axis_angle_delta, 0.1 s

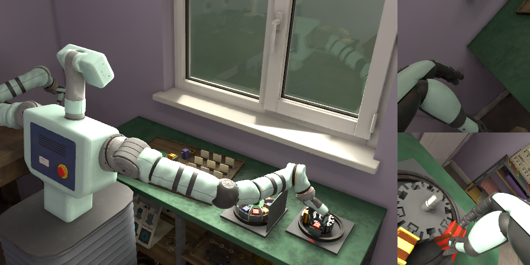R 454 -736 822, 1 -1 -100, 0 -100 1, 8, tips 13 25 104, 13 53 105, 6 38 53. L 357 457 970, 0 0 -100, -100 0 0, 81, tips 13 10 103, 18 -89 104, 3 -90 105. Base. Camera -666 -1014 1782, 71 50 -49, 58 -81 1

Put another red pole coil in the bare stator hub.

right position: 0.1 0.1 -0.2; gripper: 0.0; thumb: 0.1 2.0 -0.7; index: 0.3 -2.0 -0.8; middle: 0.0 0.0 0.1
left position: 0.0 0.0 0.0
base: 0.0 0.0 0.0
